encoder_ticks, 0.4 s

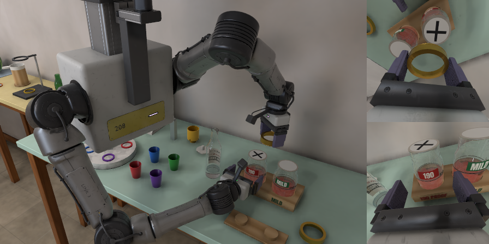R joints 27 -2 -65 89 -94 38 -61, 326 269 91, -18 98 -12, 98 18 0, 94. L joints 124 -22 130 135 83 51 145, 341 374 213, 1 0 -100, -90 45 -1, 73. Torso joints 488. Base. Camera 781 -421 749, -66 58 -48, 66 75 -1
2350,2028,1313,3055,980,2479,1350,94,3459,1801,3531,3579,2988,2625,3695,73,488,0,0,2048

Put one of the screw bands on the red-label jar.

2349,2028,1313,3055,980,2478,1350,94,3474,1811,3541,3622,3008,2608,3782,63,489,0,0,2048
